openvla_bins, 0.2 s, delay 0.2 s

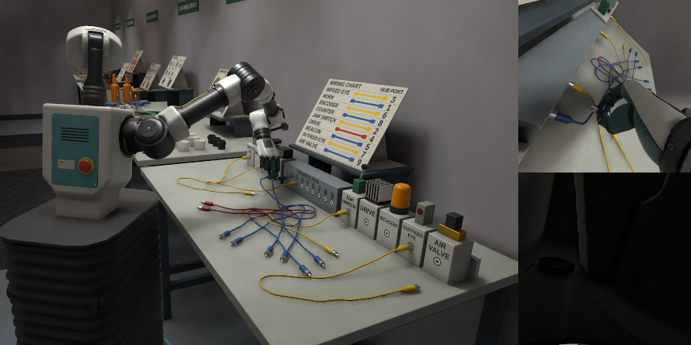R 46 11 1508, -3 96 29, 35 28 -89, 9, tips 16 36 123, 23 60 125, 6 60 125, -10 43 56, -22 42 51. Base. Camera 522, 3 -96 -29

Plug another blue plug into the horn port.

128 128 128 128 128 128 0 128 128 128 128 128 128 128 128 128 128 128 128 128 128 128 161 147 133
